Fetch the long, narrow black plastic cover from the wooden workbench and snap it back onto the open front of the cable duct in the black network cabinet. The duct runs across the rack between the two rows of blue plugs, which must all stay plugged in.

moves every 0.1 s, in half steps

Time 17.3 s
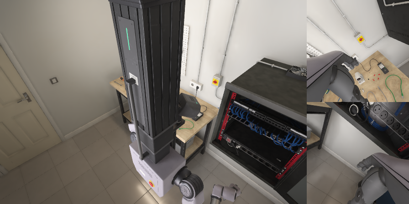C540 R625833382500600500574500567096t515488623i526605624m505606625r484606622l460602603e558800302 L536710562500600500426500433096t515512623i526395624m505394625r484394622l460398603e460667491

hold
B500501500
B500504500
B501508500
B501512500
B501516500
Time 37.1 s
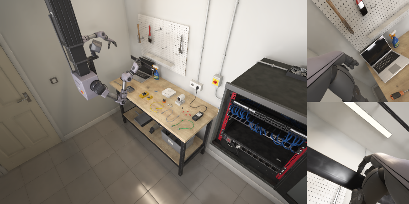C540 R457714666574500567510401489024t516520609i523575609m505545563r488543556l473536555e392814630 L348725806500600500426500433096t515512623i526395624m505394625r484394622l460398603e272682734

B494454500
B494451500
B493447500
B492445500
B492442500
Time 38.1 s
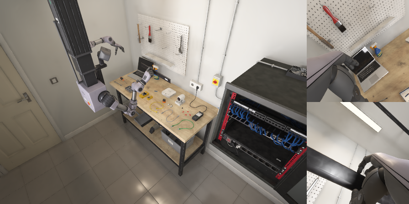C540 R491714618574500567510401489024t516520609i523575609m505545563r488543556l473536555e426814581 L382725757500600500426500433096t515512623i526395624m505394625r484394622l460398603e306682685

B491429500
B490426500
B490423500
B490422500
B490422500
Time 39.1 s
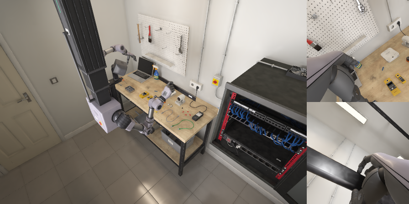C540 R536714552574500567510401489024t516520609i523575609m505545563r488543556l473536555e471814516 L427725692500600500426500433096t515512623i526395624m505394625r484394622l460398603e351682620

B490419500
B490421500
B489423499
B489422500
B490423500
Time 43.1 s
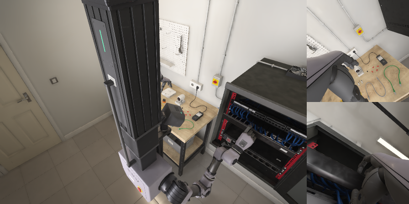C540 R648718432572504569513401492024t516520609i523575609m505545563r488543556l473536555e574809380 L518725561500600500426500433096t515512623i526395624m505394625r484394622l460398603e442682489

R545504533
R529500524
R521500519
R511500511
hold
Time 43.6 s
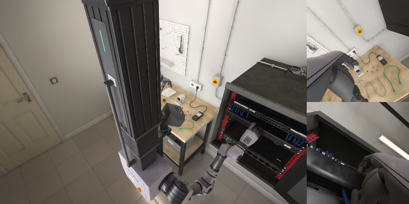C540 R656718438572504569513401493024t516520609i523575609m505545563r488543556l473536555e576805383 L518725561500600500426500433096t515512623i526395624m505394625r484394622l460398603e442682489

hold
hold
R501500503
R505500504
R507498505
R507498505
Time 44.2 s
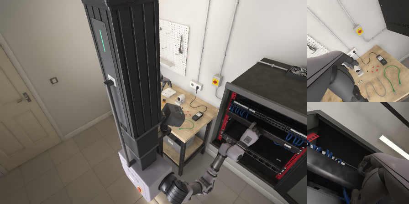C540 R657718439572504569513401493024t516520609i523575609m505545563r488543556l473536555e576804383 L518725561500600500426500433096t515512623i526395624m505394625r484394622l460398603e442682489

R505500504
R505500504
R505500504
R505500504
R507500505
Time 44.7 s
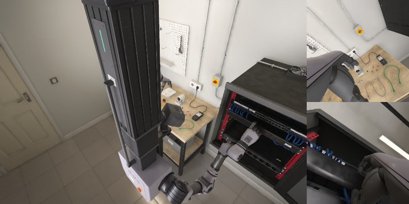C540 R658718440572504569513401493024t516520609i523575609m505545563r488543556l473536555e577804384 L518725561500600500426500433096t515512623i526395624m505394625r484394622l460398603e442682489

R508500507498500499500
hold
hold
hold
R504500501
R498500499
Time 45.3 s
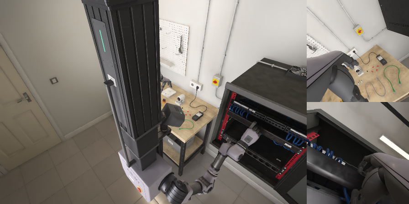C540 R658718440572504569513401493025t516520609i523575609m505545563r488543556l473536555e577804384 L518725561500600500426500433096t515512623i526395624m505394625r484394622l460398603e442682489

R497500497
R495500496
hold
hold
hold
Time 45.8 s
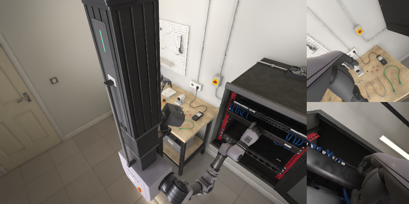C540 R657718439572505569513401493024t516520609i523574609m505545563r488543556l473536555e577804383 L518725561500600500426500433096t515512623i526395624m505394625r484394622l460398603e442682489

hold
R502500501
R503500503499498502500
R505500504
R505500504
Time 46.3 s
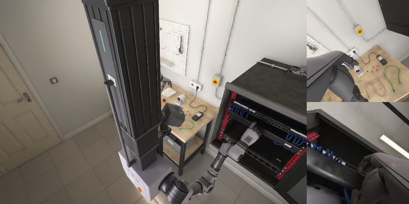C540 R658718440571505570514401494024t516520609i523574609m505545563r488543556l473536555e577804383 L518725561500600500426500433096t515512623i526395624m505394625r484394622l460398603e442682489

R505500504
R505500504
R507500505
R507500505
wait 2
R510500508
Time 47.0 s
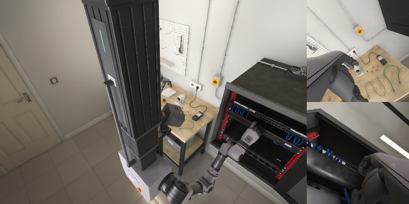C540 R658718440571505570513401493025t516520609i523574609m505545563r488543556l473536555e577803384 L518725561500600500426500433096t515512623i526395624m505394625r484394622l460398603e442682489

R513500511
R516500513
R518500515499498502500
R521500517
R521502517
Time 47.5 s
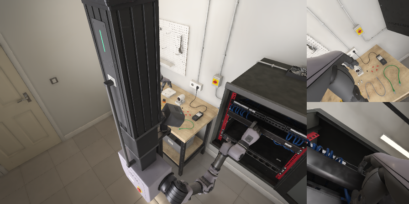C540 R658718441571505570513401493026t516518608i523574607m505545563r488543556l473536555e578802384 L517725561500600500426500433096t515512623i526395624m505394625r484394622l460398603e442682489

R521502517
hold
hold
R512502509
R506502502
R499502497
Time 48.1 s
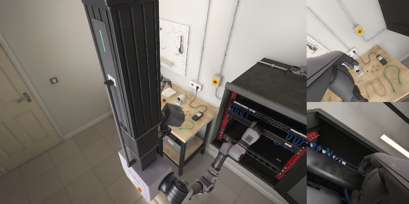C540 R658718441571505570514401494026t515518608i523573608m505545563r488543556l473536555e578803384 L518725561500600500426500433096t515512623i526395624m505394625r484394622l460398603e442682489

R496502494
R495502496
hold
R497500497
hold
Rt503521492i498481492
Rt501507498i499493498
Rt500499500i500500501
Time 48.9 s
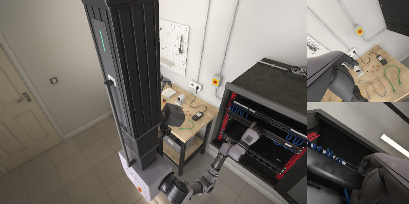C540 R658718440571506570514401494024t516520610i523574609m505545563r488543556l473536555e578803383 L518725561500600500426500433096t515512623i526395624m505394625r484394622l460398603e442682489

Ri500501500
Rt500499500
Rt500498500i500501500
Rt500496500i500503502
Rt500492505i501506507m500499503r500499503l500500502
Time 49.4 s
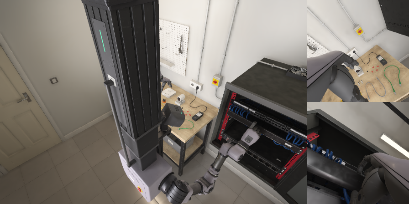C540 R658718440571506570514401494029t516517610i524578611m505545563r488543556l473536555e578804383 L518725561500600500426500433096t515512623i526395624m505394625r484394622l460398603e442682489

Rt500494504m500499507r500499505l500501503
Ri500502502m500498507r500499505l500501503
R498500499m500500506r500499505l500501503
R493500495i500500499m500500505r500499504
R485500488r500498504
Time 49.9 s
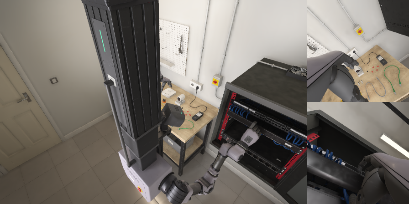C540 R657718439571506570514401494035t516512614i524581615m505543573r489541564l473538559e577804383 L518725561500600500426500433096t515512623i526395624m505394625r484394622l460398603e442682489

R473500477
R462502466
R448506458
R435514453
R426520452
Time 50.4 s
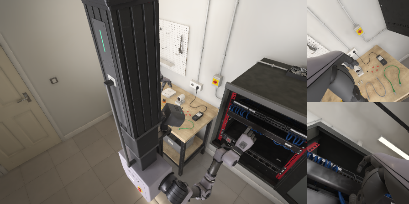C540 R646720431571506570514401494036t516512614i524581615m505543574r489540566l473538559e573810377 L518725561500600500426500433096t515512623i526395624m505394625r484394622l460398603e442682489

R427524455
R434522461
R445520470
R459516478
R470512484
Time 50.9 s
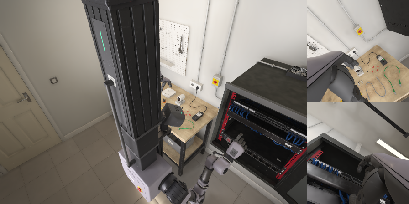C540 R630725421571506570514401494036t516512614i524581615m505543574r489540566l473538559e562819371 L518725561500600500426500433096t515512623i526395624m505394625r484394622l460398603e442682489

R484506492
hold
hold
hold
R500500500
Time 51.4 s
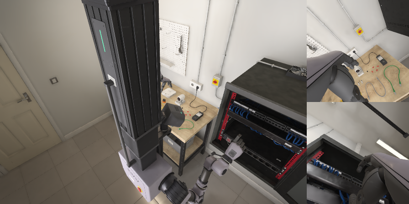C540 R628726420571506570514401494036t516512614i524581615m505543574r489540566l473538559e561820370 L518725561500600500426500433096t515512623i526395624m505394625r484394622l460398603e442682489

hold
hold
hold
hold
hold
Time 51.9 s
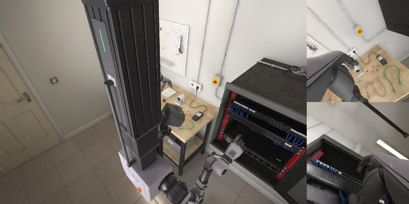C540 R628726420571506570514401494036t516512614i524581615m505543574r489540566l473538559e561820370 L518725561500600500426500433096t515512623i526395624m505394625r484394622l460398603e442682489

done
